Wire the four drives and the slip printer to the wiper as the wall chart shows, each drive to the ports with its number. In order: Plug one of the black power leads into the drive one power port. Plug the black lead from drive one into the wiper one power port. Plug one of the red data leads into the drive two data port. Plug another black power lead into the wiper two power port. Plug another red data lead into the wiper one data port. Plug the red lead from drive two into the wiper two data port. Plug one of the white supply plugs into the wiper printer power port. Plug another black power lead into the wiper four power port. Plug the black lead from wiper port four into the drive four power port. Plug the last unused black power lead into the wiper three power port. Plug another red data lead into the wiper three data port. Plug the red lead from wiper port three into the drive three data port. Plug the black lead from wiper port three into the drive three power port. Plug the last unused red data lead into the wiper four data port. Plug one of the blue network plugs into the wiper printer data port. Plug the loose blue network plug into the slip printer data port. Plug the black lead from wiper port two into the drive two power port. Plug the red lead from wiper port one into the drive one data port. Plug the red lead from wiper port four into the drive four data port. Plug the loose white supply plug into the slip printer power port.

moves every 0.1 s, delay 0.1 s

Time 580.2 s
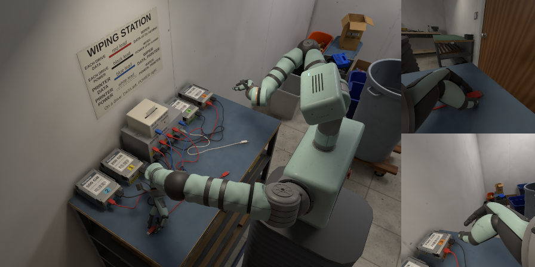C546 R540727543430551550558500581007t513525604i513554605m505536562e610680541 L453782399454569444423501564006t514474605i513447606m505463562e481706393

Lt501483494i503518493m500500497
Lt501478491i504523490
Li503521491m500500497
Lm500500497
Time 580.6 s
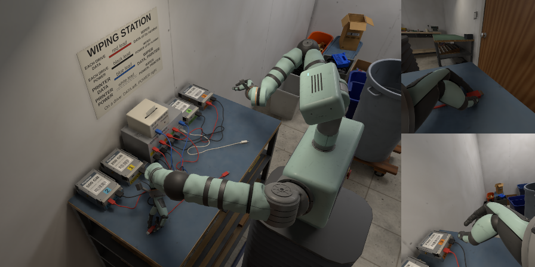C546 R540727543430551550559500581007t513525604i513554605m505536562e610680541 L452782399454569444423501564003t514472604i514450605m505463559e481706393

hold
Lm500500497
hold
L501497498
